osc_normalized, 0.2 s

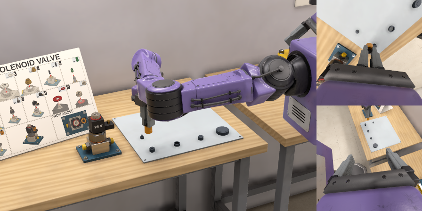R 304 28 1173, 19 72 -67, 98 -13 14, 94. L 413 484 940, 0 -1 -100, -82 -57 0, 12. Base. Camera -1035 912 1782, 85 -27 -46, -31 -95 -2

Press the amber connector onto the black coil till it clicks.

[0.000, 0.000, 0.000, 0.000, 0.000, 0.000, -1.00, 0.066, 0.214, 0.155, 0.011, -0.002, 0.010, 0.99, 0.000, 0.000, 0.000]
